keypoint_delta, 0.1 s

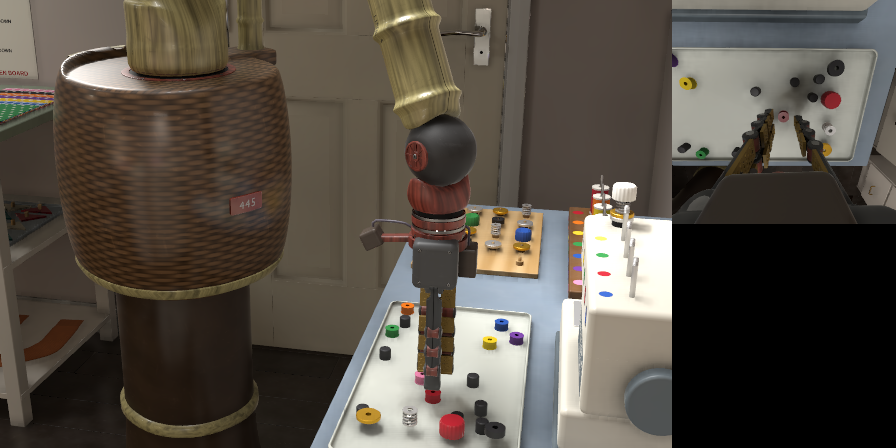R 119 555 1018, 0 100 0, -18 0 -98, 32. Base. Camera 608, 0 34 94, 100 1 0

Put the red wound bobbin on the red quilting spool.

R500506500500501500500501500 B500500500
